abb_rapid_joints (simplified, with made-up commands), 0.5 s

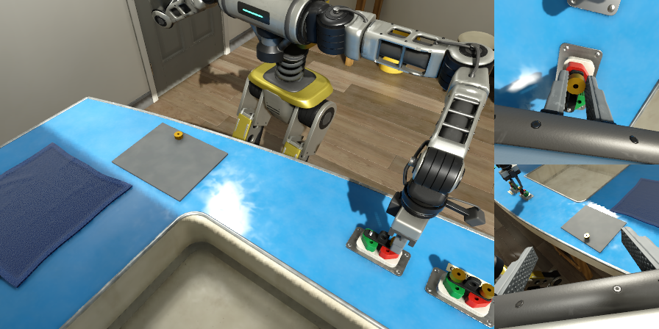R joints 8 57 58 138 -51 93 -3, 250 -246 323, 46 77 -44, 86 -50 2, 110. L joints 77 98 -83 86 -87 84 85, 306 600 61, 0 0 -100, 99 13 0, 23. Torso joints 397. Base. Camera 784 671 688, -48 -51 -72, -71 70 -3
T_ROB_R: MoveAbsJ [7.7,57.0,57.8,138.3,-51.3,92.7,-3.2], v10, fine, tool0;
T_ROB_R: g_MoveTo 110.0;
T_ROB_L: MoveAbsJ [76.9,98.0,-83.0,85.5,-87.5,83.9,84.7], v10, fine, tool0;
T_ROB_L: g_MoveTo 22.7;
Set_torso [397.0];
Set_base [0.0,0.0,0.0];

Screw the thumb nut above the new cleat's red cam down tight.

T_ROB_R: MoveAbsJ [8.0,56.8,57.7,138.4,-51.4,92.9,-3.1], v10, fine, tool0;
T_ROB_L: MoveAbsJ [81.6,97.5,-87.0,85.2,-88.2,84.8,55.9], v40, fine, tool0;
T_ROB_L: g_MoveTo 23.1;
